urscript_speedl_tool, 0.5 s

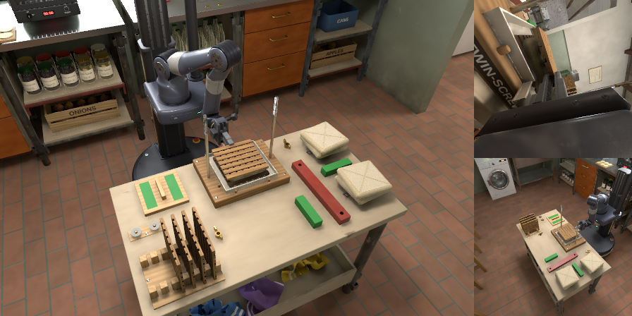R -12 967 1063, 43 -3 -90, -1 -100 3, 10. Base. Camera 1055, 1 70 71, 100 -1 0

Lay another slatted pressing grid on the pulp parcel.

speedl(in_tool([0.000, -0.005, 0.000, 0.01, 0.00, 0.00]), a=5)
rq_move(198)
set_base([0.000, 0.000, 0.000])
